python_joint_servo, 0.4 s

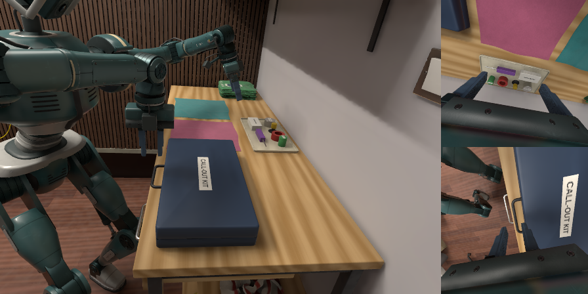R joints 109 8 -97 100 -72 83 -38, 365 44 126, 0 -1 -100, 79 61 -1, 29. L joints 98 94 -77 112 -98 98 -129, 375 505 180, 27 18 -94, -58 82 -1, 110. Torso joints 293. Base. Camera 787 -408 474, -40 79 -47, 87 49 8
right.servo_j([1.896, 0.141, -1.693, 1.743, -1.261, 1.452, -0.666])
right.gripper.move(0.029)
left.servo_j([1.714, 1.646, -1.345, 1.957, -1.706, 1.704, -2.258])
left.gripper.move(0.110)
torso.move(0.293)
base.move(0.000, 0.000, 0.000)

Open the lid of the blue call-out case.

right.servo_j([1.853, 0.136, -1.736, 1.758, -1.312, 1.406, -0.616])
right.gripper.move(0.019)
